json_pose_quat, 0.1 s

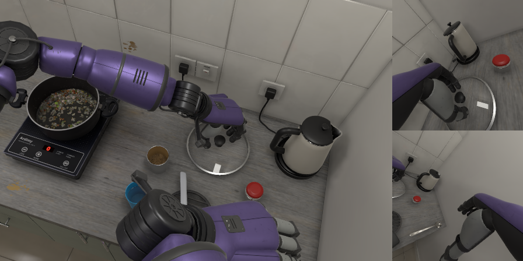R 640 81 402, 5 -22 -98, 99 -14 8, 168, tips 26 -19 216, 37 182 218, 7 183 219, -22 184 213, -49 181 180. L 885 501 62, -1 0 -100, -100 9 1, 74, tips 26 -31 218, 37 -130 219, 7 -132 219, -22 -131 213, -48 -138 191. Camera 424 -6 1214, 29 43 -85, 88 -46 7
{"right": {"position": [0.640, 0.081, 0.402], "rotation": [0.099, 0.752, 0.649, -0.051], "gripper": 0.168, "thumb": [0.026, -0.019, 0.216], "index": [0.037, 0.182, 0.218], "middle": [0.007, 0.183, 0.219], "ring": [-0.022, 0.184, 0.213], "little": [-0.049, 0.181, 0.180]}, "left": {"position": [0.885, 0.501, 0.062], "rotation": [0.002, 0.676, -0.737, -0.005], "gripper": 0.074, "thumb": [0.026, -0.031, 0.218], "index": [0.037, -0.130, 0.219], "middle": [0.007, -0.132, 0.219], "ring": [-0.022, -0.131, 0.213], "little": [-0.048, -0.138, 0.191]}}

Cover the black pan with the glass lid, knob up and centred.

{"right": {"thumb": [0.026, -0.018, 0.216]}, "left": {"position": [0.886, 0.501, 0.060], "rotation": [-0.001, 0.676, -0.737, -0.002], "gripper": 0.067, "thumb": [0.027, -0.038, 0.218], "index": [0.037, -0.126, 0.219], "middle": [0.007, -0.130, 0.219], "little": [-0.048, -0.134, 0.191]}}
